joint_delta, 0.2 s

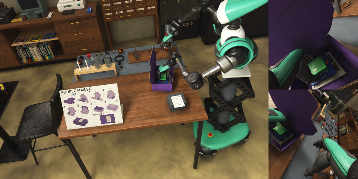R joints 113 66 -113 117 74 -62 48, 471 -229 997, -18 -3 -98, 98 13 -18, 96, tips 15 -9 124, 21 102 126, 4 102 126, -12 103 122, -28 100 104. L joints 64 23 -83 96 25 -77 74, 510 -6 865, 2 4 -100, -100 4 -2, 54, tips 15 -10 124, 21 -79 125, 4 -79 126, -12 -79 122, -27 -74 109. Torso joints 300. Base. Camera 373 1442 2069, 20 -71 -67, -98 -16 -12

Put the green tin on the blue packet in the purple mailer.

R500500500500500500500499t500501500i500500500m500499500r500500500l500500500 L496501484489492522514485t500488499i500507499m500505499r499502500l500500500 B500500500
